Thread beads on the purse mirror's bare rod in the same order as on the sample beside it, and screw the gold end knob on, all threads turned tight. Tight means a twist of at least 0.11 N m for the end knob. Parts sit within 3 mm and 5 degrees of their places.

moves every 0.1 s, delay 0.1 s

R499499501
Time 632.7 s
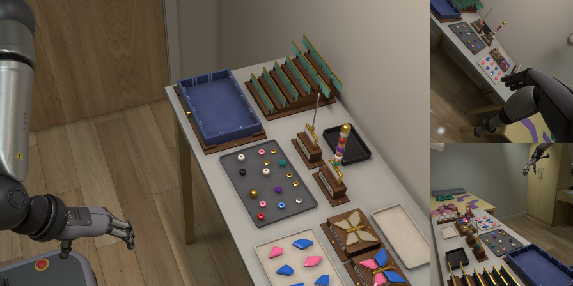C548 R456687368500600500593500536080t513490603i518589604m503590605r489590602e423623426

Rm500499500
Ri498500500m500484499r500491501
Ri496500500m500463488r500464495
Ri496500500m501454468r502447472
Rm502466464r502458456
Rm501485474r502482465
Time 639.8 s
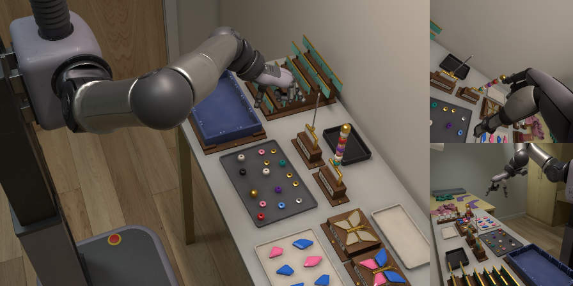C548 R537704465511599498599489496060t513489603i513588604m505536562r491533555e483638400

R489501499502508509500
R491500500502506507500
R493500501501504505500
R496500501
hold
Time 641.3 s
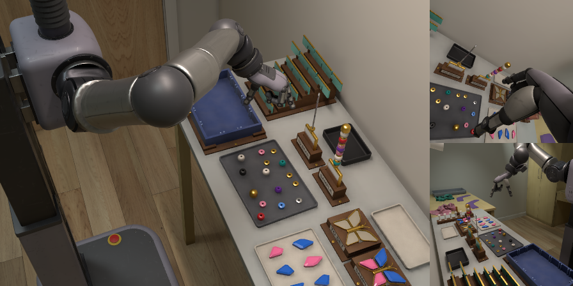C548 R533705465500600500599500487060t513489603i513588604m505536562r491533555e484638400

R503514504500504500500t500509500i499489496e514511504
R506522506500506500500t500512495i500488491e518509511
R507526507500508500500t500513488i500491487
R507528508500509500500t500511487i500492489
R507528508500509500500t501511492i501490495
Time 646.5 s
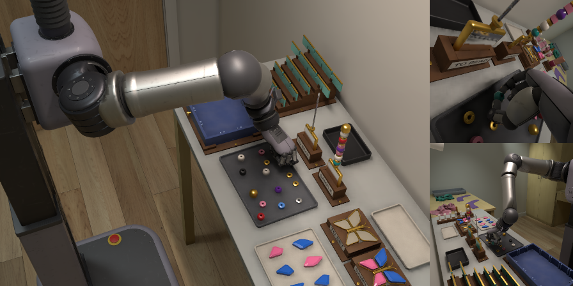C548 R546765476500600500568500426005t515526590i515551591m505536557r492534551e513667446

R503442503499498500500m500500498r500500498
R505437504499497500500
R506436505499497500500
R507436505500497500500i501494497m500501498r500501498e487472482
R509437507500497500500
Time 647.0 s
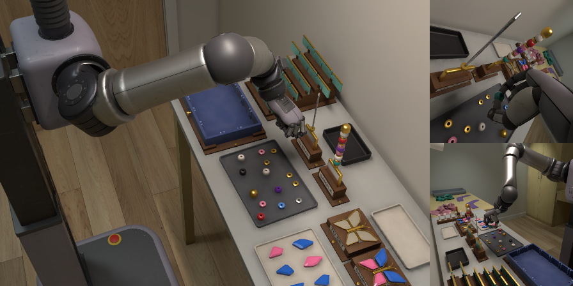C548 R548739478500600500570500429005t515526590i515551591m505536554r492534549e509652439

R512439509500497500500
R520447514500497500500
R531461520500497500500m500501500r500501500
R534476522
R530490519
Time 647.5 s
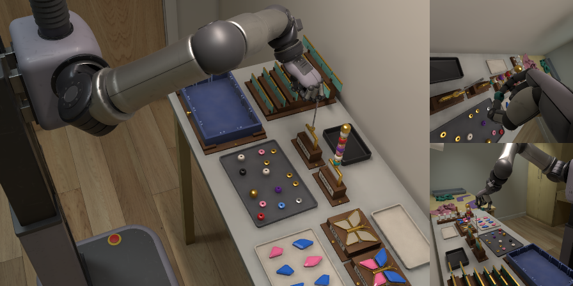C548 R557716483500600500574500432006t515526590i516551591m505538553r492535547e504644437

R520497514
hold
hold
hold
R499500500
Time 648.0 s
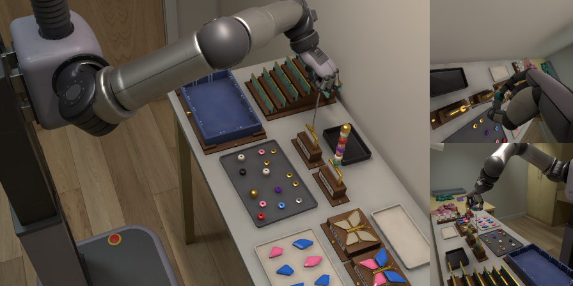C548 R564715488500600500574500433006t515526590i516551591m505538553r492536547e506647444

hold
hold
R498504500
R497508499
R498510499
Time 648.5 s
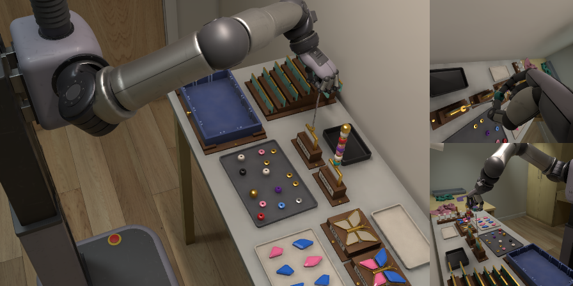C548 R564716487500600500574500433006t515526590i516551591m505538553r492536547e506647443

R499508499
R499507500
R498506501
R498506501
R498506501
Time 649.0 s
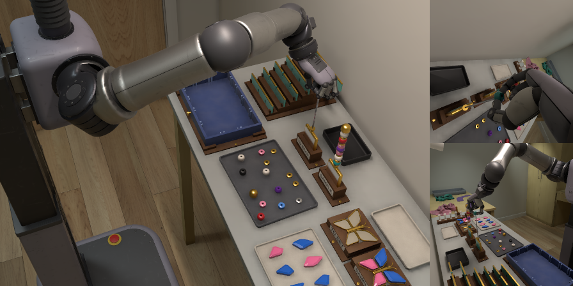C548 R564720487500600500574500433006t515526590i516551591m505538553r492536547e507649444

hold
hold
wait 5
R498498500
hold
hold
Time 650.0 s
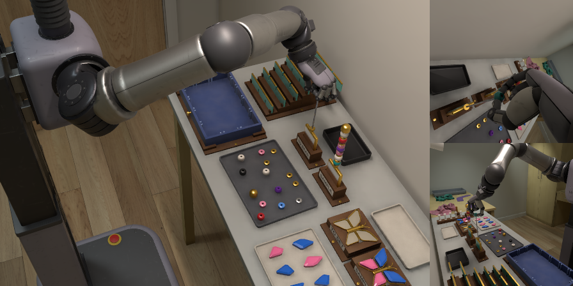C548 R564721487500600500574500433006t515526590i516551591m505538553r492536547e507649444

hold
R499500501t501504499i500495498
R499501501t500501500i500498500
Rt500499500i500501500
Rt499498500i500502500
R499500500t499497500i500503499
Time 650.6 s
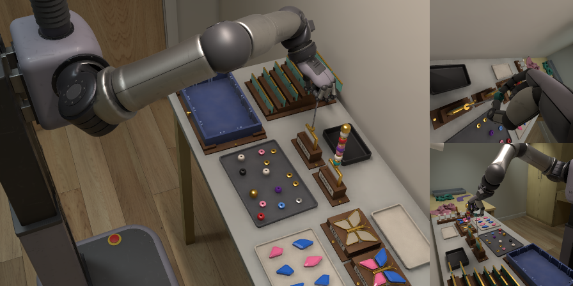C548 R564722487500600500574500433008t515525591i515552592m505538553r492536547e507650444

R499498500t500500499i500500499
R499492500t500499500i500502500m500500501r500500501
R497484500m500499504r500499504
R485480496500499500500i499502500m500498506r500498505
R472482491m500499506r500498505
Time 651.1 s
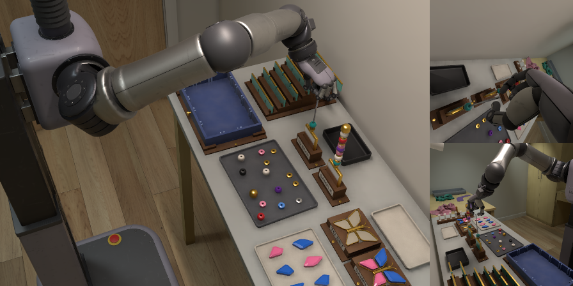C548 R564720487500600500574500433011t514522590i515555591m505538554r492535549e507649443

R460496487500498500500i500501500m500500505r500499504
R456514485500498500500r500500503
R460533487500498500500m500500502
R468546490500498500500
R474553492499497501500
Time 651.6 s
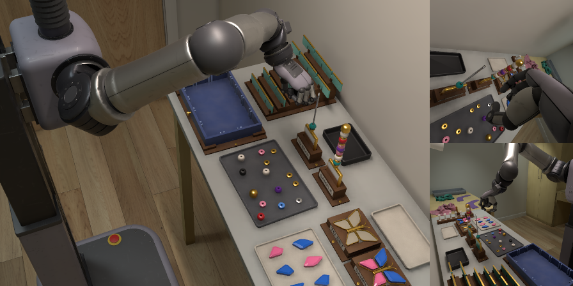C548 R549721482501600500576500435012t514522590i515556591m505537561r492534555e504643435

R478556493499497501500
R480556494500497500500
R481557495500497500500
R485555496
R488552497500498500500
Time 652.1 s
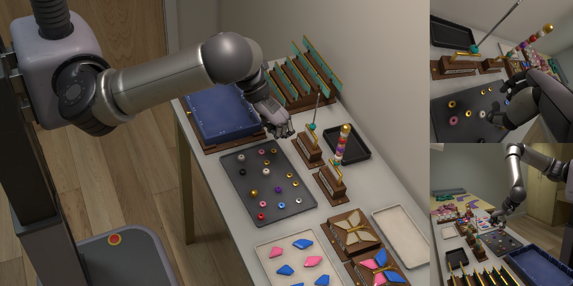C548 R538748478500600500579500438011t514522590i515556591m505537562r492534555e510654440

R493542498
R496530499
R498516500
hold
hold
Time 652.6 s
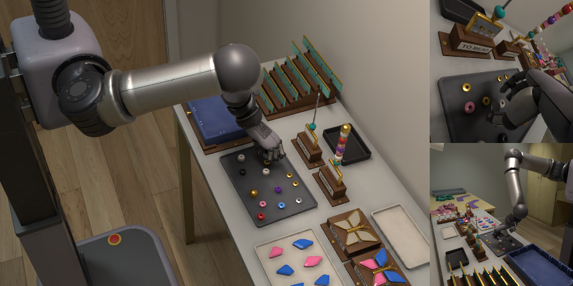C548 R536763477500600500580500439011t514522590i515556591m505537562r492534555e512662444

hold
R500507501
R500514502
R500517501
R500515501
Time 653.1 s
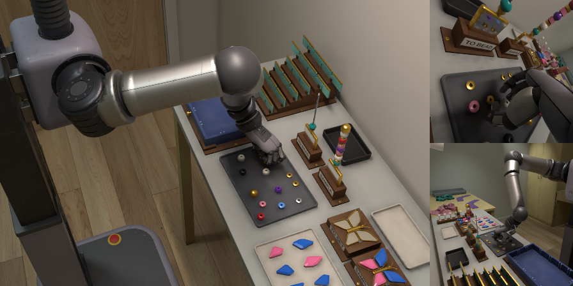C548 R536767477500600500580500439011t514522590i515556591m505537562r492534555e512664445

R500511500
R499508500
Re501505499
hold
hold
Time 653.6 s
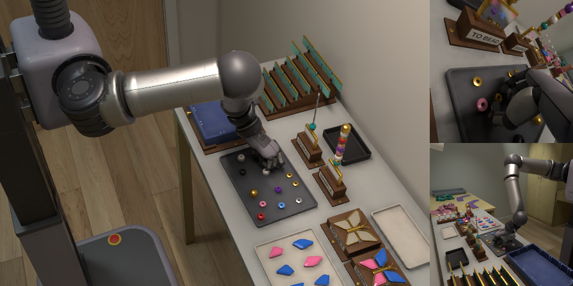C548 R536771477500600500580500439011t514522590i515556591m505537562r492534555e513668446

R499499501t500504500i500496500
Rt500505500
Ri500496500
Ri500496500
Rt500502500i500496500
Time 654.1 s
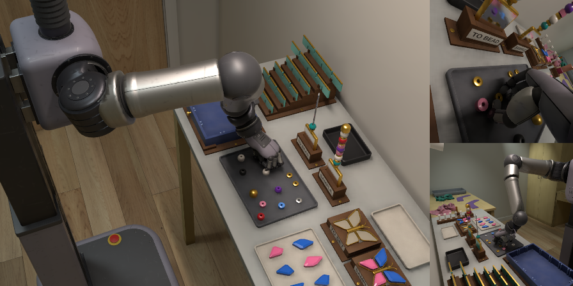C548 R536771477500600500580500439005t514527591i515551591m505537562r492534555e513668446

Ri500495500
Rt500499499i500499499
Rt501502498i501497498m500500498r500500498
R499499500t501503498m500500497
R499496500t501505498i501496498r500500497
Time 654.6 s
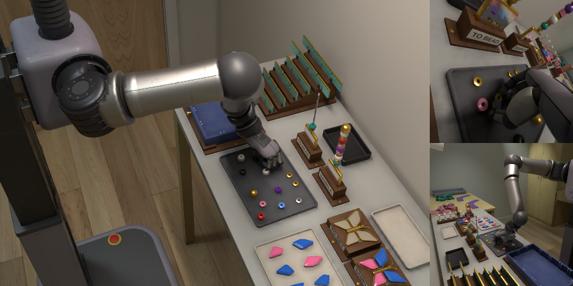C548 R536771477500600500580500439004t515527590i515549591m505537561r492534554e513668446

R499490500m500500497
R500480501r500500498
R501469501m500500497r500500498
R504455502r500500498
R507444504
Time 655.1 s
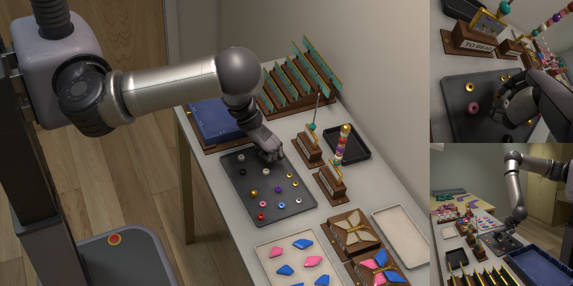C548 R537763478500600500580500439003t515527590i516549591m506537556r492534551e512664444

R512437505i500495498m500500498r500501498
R515436507
R517436507e486472482
R519436508t500505498m500501498r500501498
R522438508
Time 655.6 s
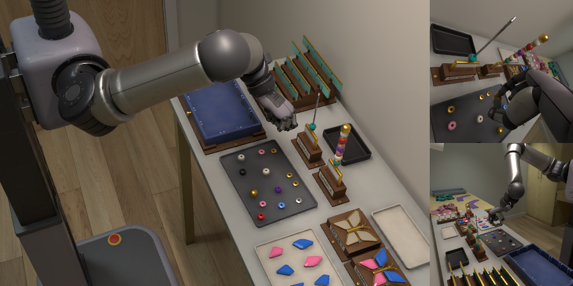C548 R543736480500600500580500439003t515527590i515549591m506537554r492535548e507649437

R526442510
R535454514
R542468517
R540483516
R531494512500500500500
